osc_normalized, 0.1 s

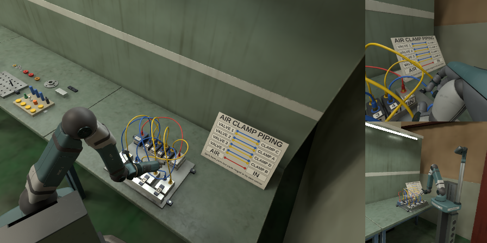R 81 -490 178, 45 -55 -70, -64 -75 17, 14, tips 17 27 107, 17 67 108, 6 44 74. Base. Camera -505 -118 1156, 54 -48 -70, -59 -80 9

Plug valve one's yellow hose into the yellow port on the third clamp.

[0.023, 0.001, 0.146, 0.001, 0.005, 0.019, 0.72, 0.000, 0.000, 0.000, 0.000, 0.000, 0.000, 0.000, 0.000, 0.000, 0.000, 0.000, 0.000]
